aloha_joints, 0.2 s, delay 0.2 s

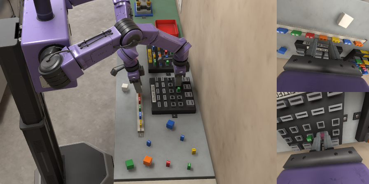R joints 109 -15 12 57 7 -60 51, 601 -55 918, 0 0 -100, 18 98 0, 13. L joints 106 2 58 105 67 66 -105, 406 -60 930, 22 -4 -97, 18 98 0, 38. Torso joints 832. Base. Camera 176 -1152 1987, 15 70 -70, 98 -21 -1
[1.857, 0.036, 1.012, 1.824, 1.165, 1.145, -1.833, 0.41, 1.906, -0.268, 0.216, 1.000, 0.126, -1.053, 0.884, 0.13, 0.832, 0.000, 0.000, 0.000]

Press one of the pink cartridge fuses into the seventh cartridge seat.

[1.791, 0.005, 0.968, 1.774, 1.120, 1.104, -1.801, 0.40, 1.901, -0.268, 0.216, 0.992, 0.128, -1.060, 0.884, 0.29, 0.833, 0.000, 0.000, 0.000]
